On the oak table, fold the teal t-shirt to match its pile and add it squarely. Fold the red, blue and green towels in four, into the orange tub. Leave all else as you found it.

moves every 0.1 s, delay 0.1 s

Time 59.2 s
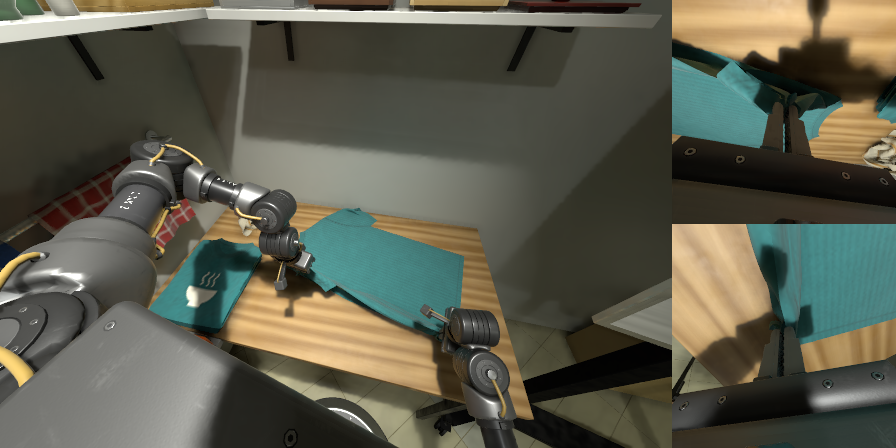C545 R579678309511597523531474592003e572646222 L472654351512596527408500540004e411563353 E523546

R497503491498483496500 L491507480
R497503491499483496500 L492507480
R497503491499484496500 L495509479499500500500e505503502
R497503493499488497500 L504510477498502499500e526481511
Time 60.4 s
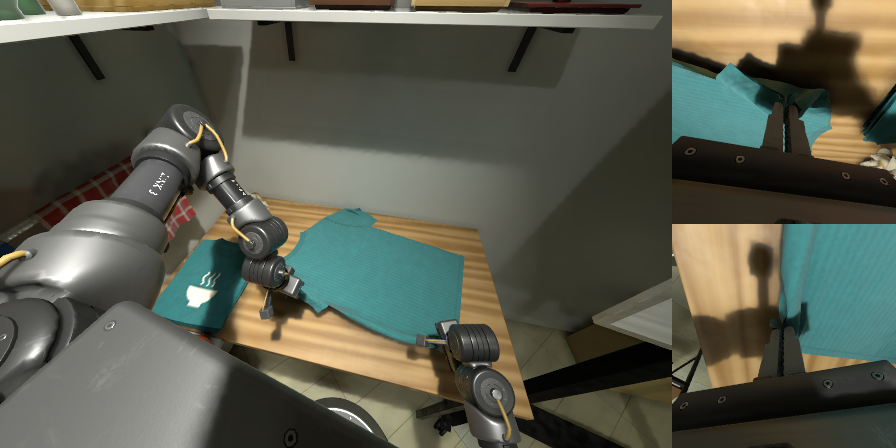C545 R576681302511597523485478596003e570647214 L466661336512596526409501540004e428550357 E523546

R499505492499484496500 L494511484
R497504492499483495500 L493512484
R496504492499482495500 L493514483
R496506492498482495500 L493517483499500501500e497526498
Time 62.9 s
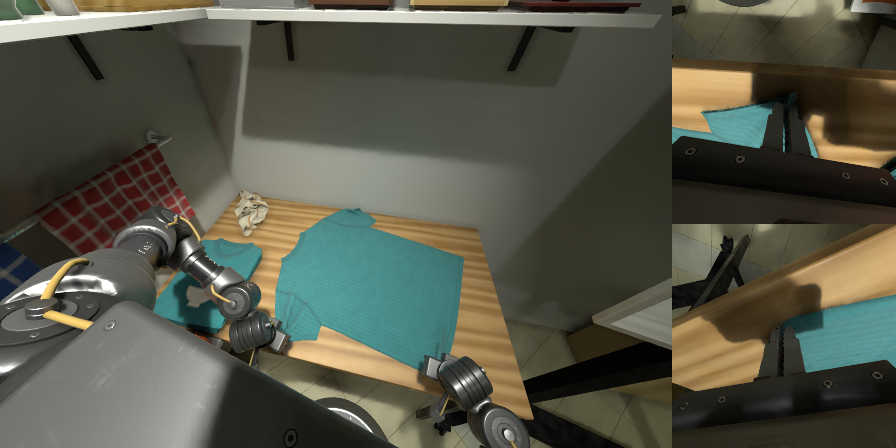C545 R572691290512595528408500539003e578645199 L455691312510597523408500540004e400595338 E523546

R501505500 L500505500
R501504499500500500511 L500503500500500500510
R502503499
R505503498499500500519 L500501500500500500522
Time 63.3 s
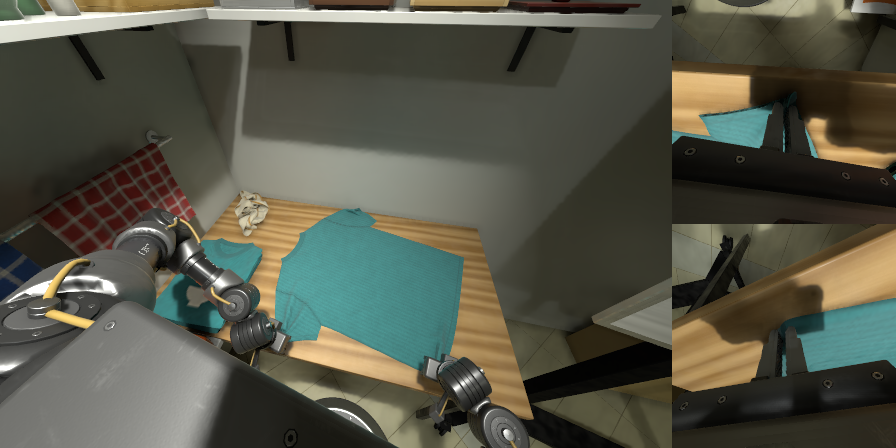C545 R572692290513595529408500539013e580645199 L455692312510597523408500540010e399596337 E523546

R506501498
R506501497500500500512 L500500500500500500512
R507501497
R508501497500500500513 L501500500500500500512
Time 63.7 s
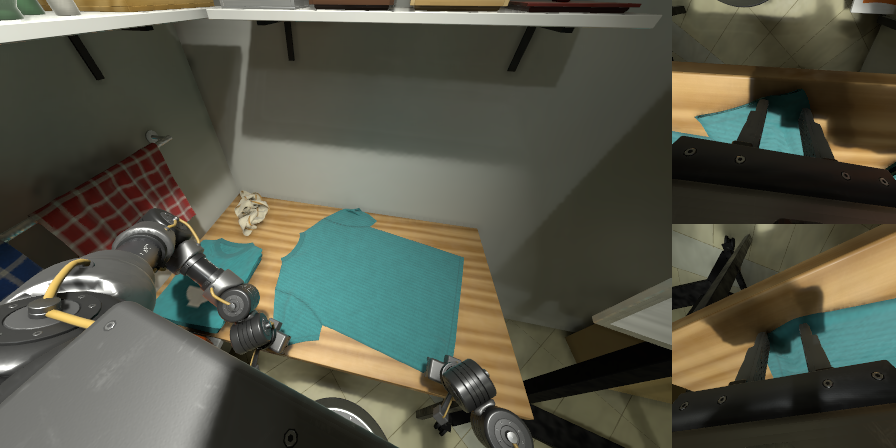C545 R574692289513595529408500539038e578645198 L455692312510597523408500540038e399596337 E523546

R508501497
R506501497
R505501498
hold
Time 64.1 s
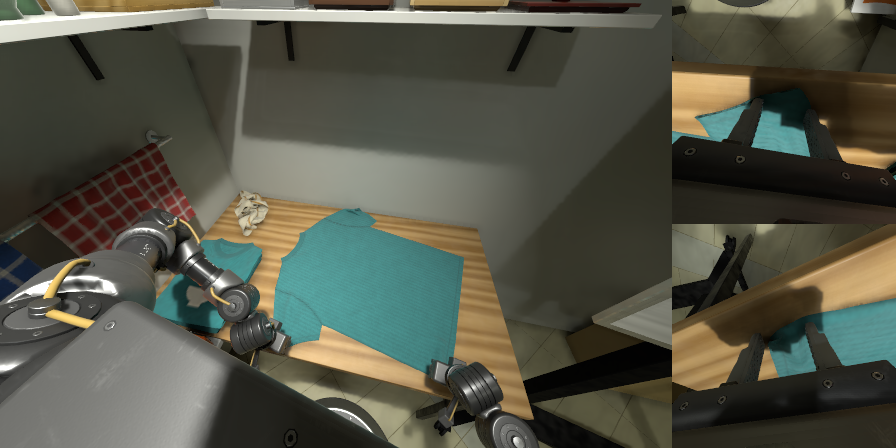C545 R577692288512595529408500539051e575645196 L455692312510597523408500540050e399596337 E523546

hold
hold
hold
R501494500500504501500 L500494501500504501500
R502488500500508502500 L501488500500508503500
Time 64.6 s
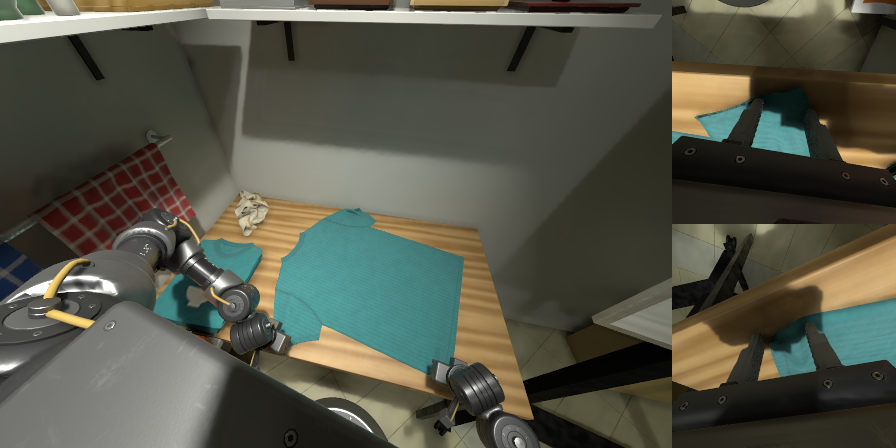C545 R577692288512595529408500539051e574645196 L455692312510597523408500540050e399596337 E523546

R501485500500510503500 L501485500500510503500
R502487499500510503500 L501487499500510503500
R502492499499514503500 L500492499499513503500
R502496499498517504500 L500497499499517503500
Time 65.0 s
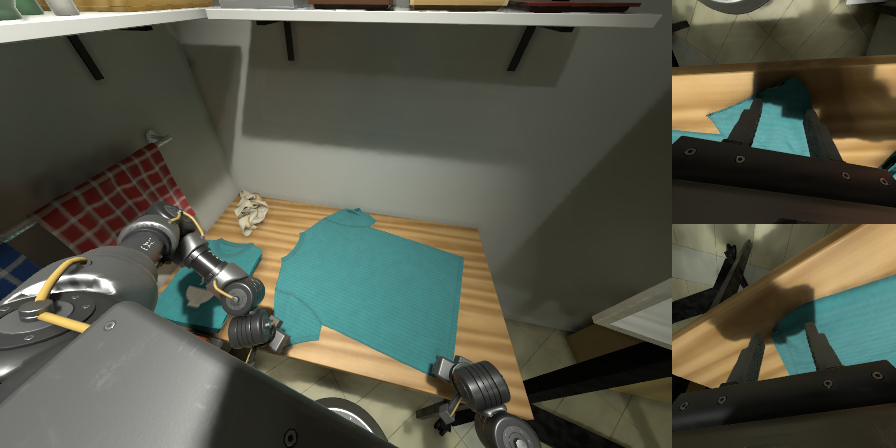C545 R577687288512596527413496550050e566646197 L455687312510597522414497551050e402593340 E523546

R502499499498519504500 L499500499498519504500
R500500499498519504497 L500500500498519504497
R501500499498518503500 L500499500499518503497
R502499499498517503500 L500499499499518503500
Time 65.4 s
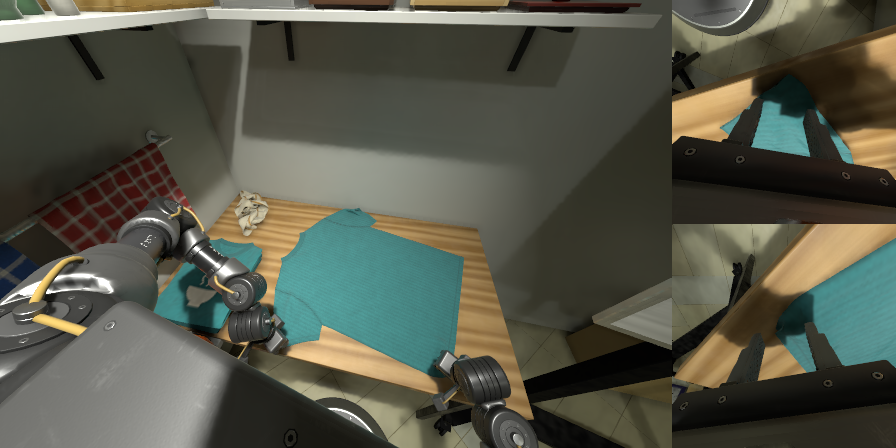C545 R578686287513597522429494570050e567647199 L455686312510598517429495571050e403591341 E523546

R501499499498517503500 L500499499499517503500
R500499499498517504500 L500500499498516503500e497500499
R501500499499516504500e494501506 L499500500498515502500
R501500499499515503500 L499500499498515502500
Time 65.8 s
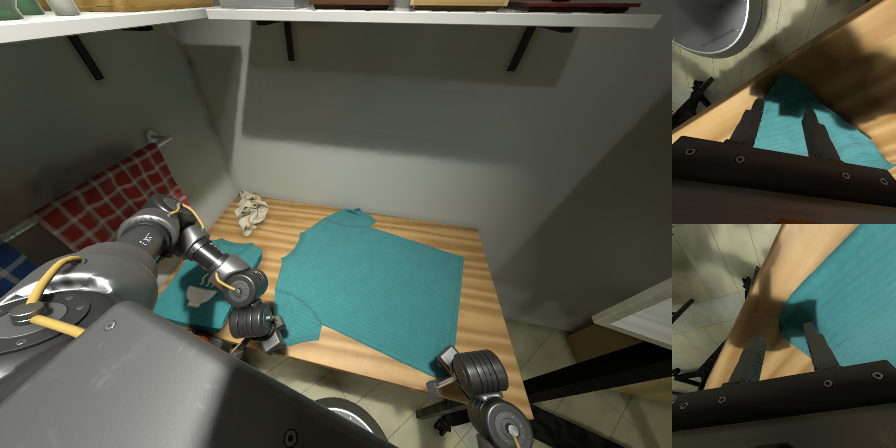C545 R578686287513598516448493585047e567647202 L455686311510599513449494586047e402590342 E523546

R500500499499514502500 L500499499499515502500
R500499499498514503500 L500499499499514503500
R501500499498513503500 L500499500499513502500
R501500500499513503497 L500500500499513502497
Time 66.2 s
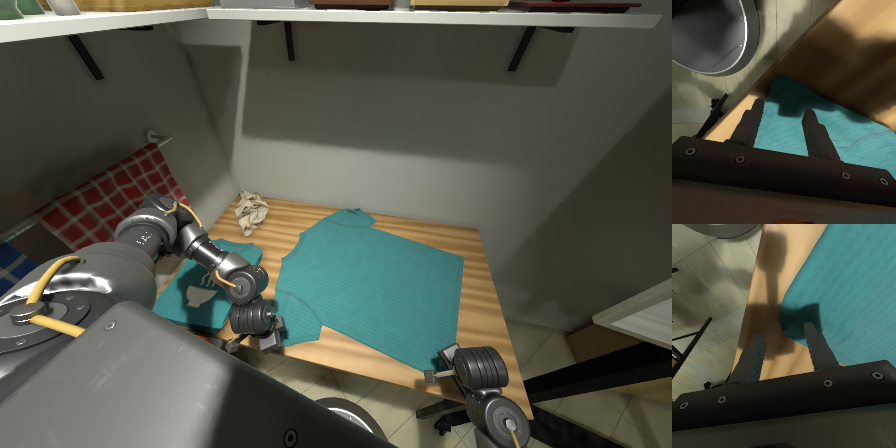C545 R578686286512599512467493594047e566647204 L455686311509599509467494594047e402589342 E523546

R500499499499512502497 L499500500499512502500
R500499499499512502500 L499500499499512502500
R501500500499511502500 L499499499499511502500
R501500500499511502500 L500499500499511502500
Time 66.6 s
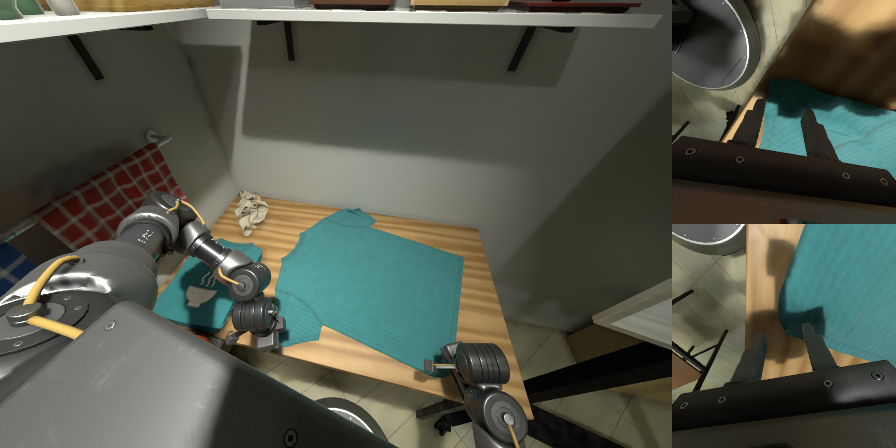C545 R579686286510599508484493598044e566647206 L455686311508599506484495599044e403588343 E523546

R500499500499510502500 L500500500499511502500e507496505
R500499500499510502500 L499500500499510502500
R500500500499509502500 L499500500499509502500
R501500499499509502500 L499500500500509501500
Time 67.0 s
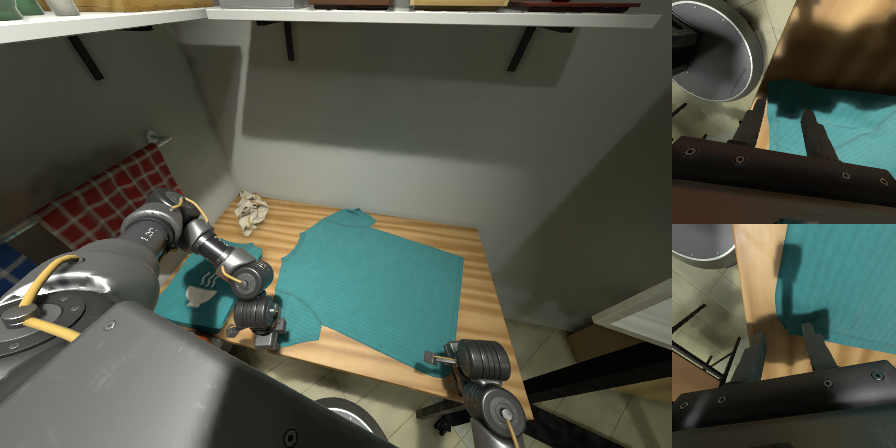C545 R579686286508600506499494600044e565647207 L454686311506600504500496600044e405587344 E523546

R501500499499509502500 L499500500500509501500
R501500500499508502497 L499499500499508502497
R500500500499507501500 L499499500499507502497
R500500500499507501500 L499500500499507501500
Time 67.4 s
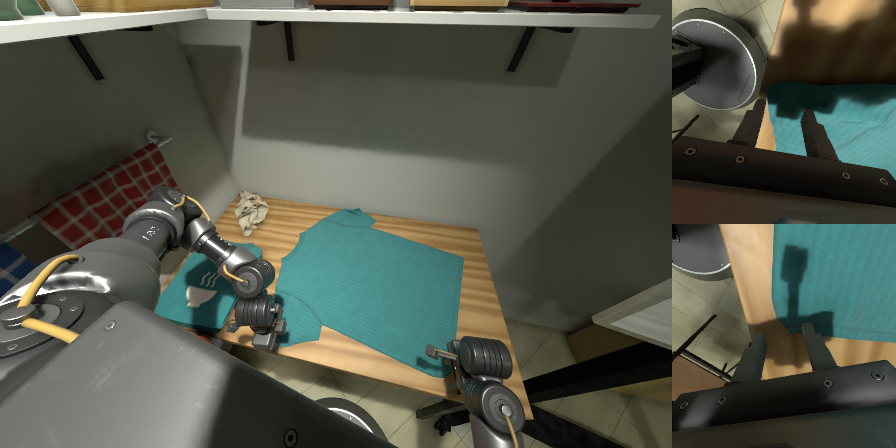C545 R579686286505600503511496599044e564648209 L454686311504600503512497599044e407586345 E523546

R501499500500507501500 L499500500500507501500
R500499500500507501500 L499500500500507501500
R500499500500506501500 L499500500500506501500
R500500500499506501500 L499500500499505501500
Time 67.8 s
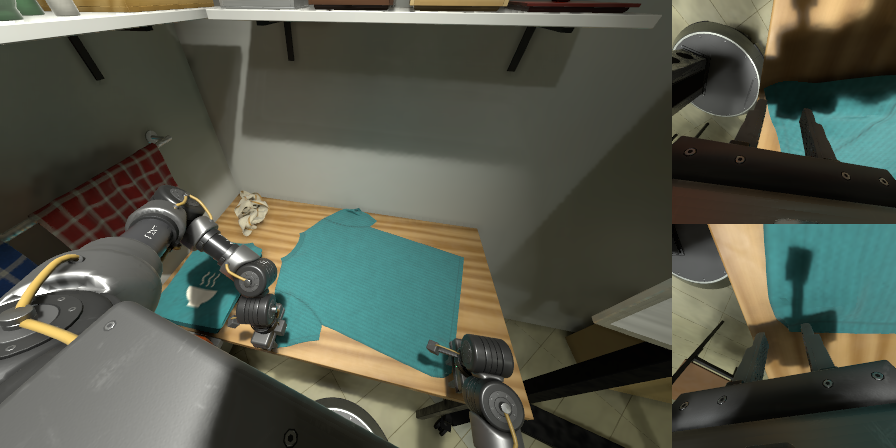C545 R579686286504600502521497598041e564648210 L454686311503600502522498598041e408586346 E523546

R501500500499505501500 L500499500499505501500
R500500500499505501500 L500499500499505501500
R500500500500504501500 L500500499500505501500
R500500500500504501497 L499500500500504501500
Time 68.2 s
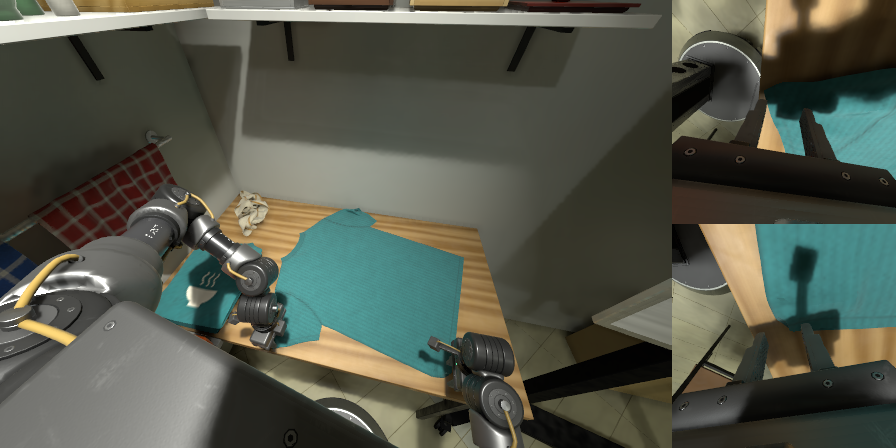C545 R579686286503600501528498596041e564648211 L454685311502600500529499596041e408586346 E523546

R500500500500504501497 L499500500500504501500
R501500500499504501500 L499500500500503500497
R501500500499503501500 L500500500500503500500
R501500500500503501500 L499500500499503500500
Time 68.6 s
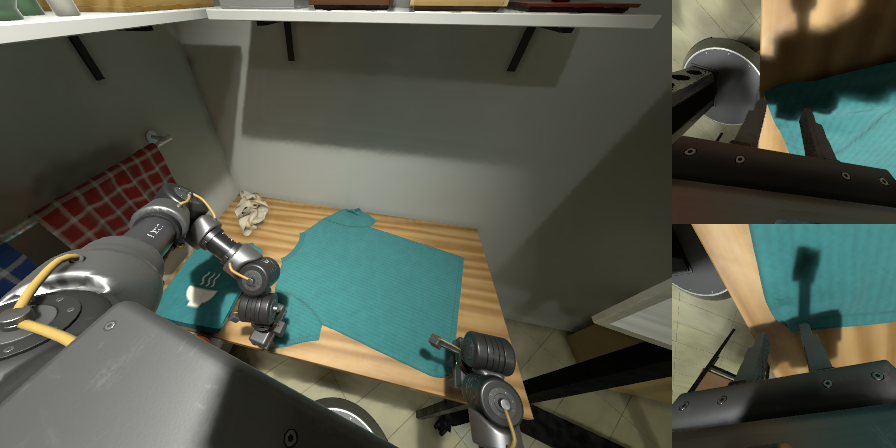C545 R579686286502600501534499594038e564648211 L453685311501600500534499594041e409586346 E523546

L500499500499503501500
R500500500500502500500 L499499500500502501500
R500499500500502500500 L500500500500502500500
R501500500500502500500 L499500500500502500500
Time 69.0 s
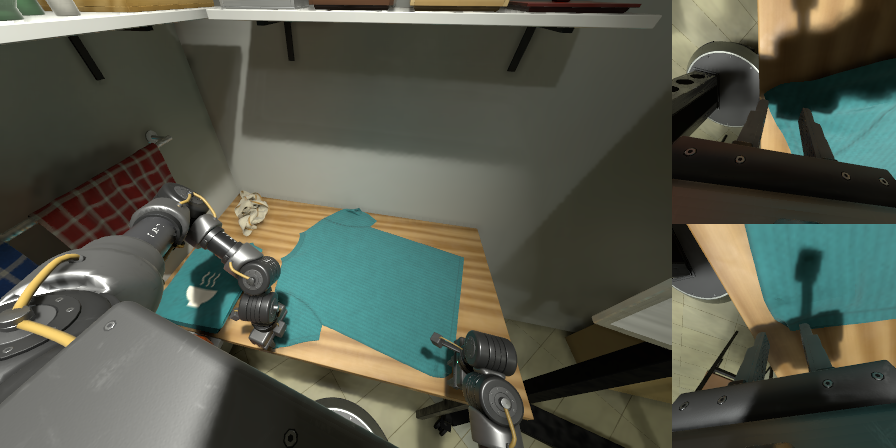C545 R579686286501600500537499593038e563648212 L453685311500600500537500593038e410585347 E523546

Re496500501
R500500500499501500500 L500500500500501500500
L500500500500501500500
R500500500500501500497 L500500500500501500497
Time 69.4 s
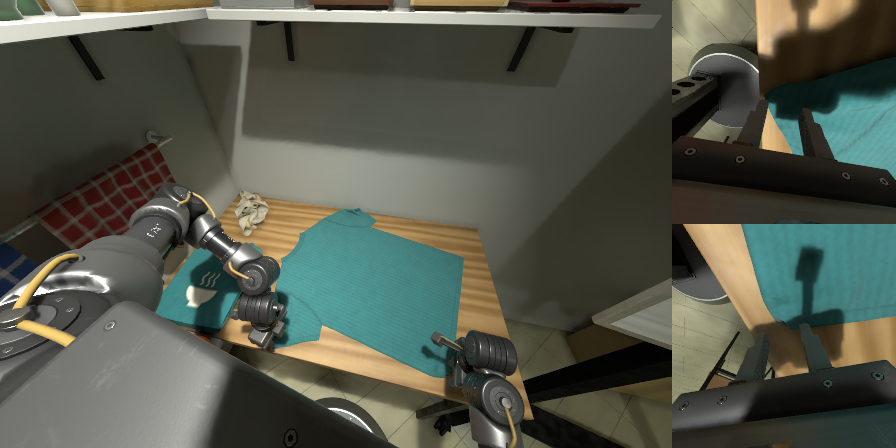C545 R580686286501600500539500592038e563648212 L453685311500600500539500592038e409585347 E523546

hold
hold
hold
hold
